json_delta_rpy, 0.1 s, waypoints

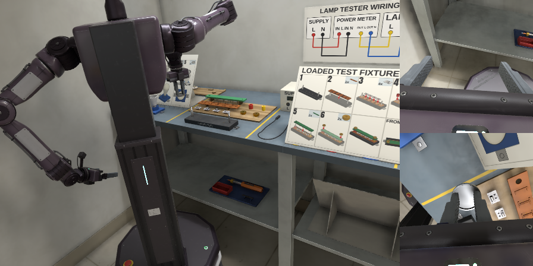R 377 -199 908, 0 -1 -100, 38 -92 1, 23. L 130 221 652, 71 -52 -47, -58 -81 0, 110. Base. Camera -1101 -133 1347, 90 -9 -42, -15 -98 -12

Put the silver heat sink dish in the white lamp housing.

{"right": {"position": {"x": 17.2, "y": 48.3, "z": 7.5}, "rotation": {"roll": 0.3, "pitch": 0.0, "yaw": 0.0}, "grip": 0.23}, "left": {"position": {"x": -0.5, "y": -0.2, "z": 0.3}, "rotation": {"roll": -0.2, "pitch": -0.3, "yaw": -0.1}}, "base": {"forward": -0.2, "left": -0.1, "turn_left": 0.0}}
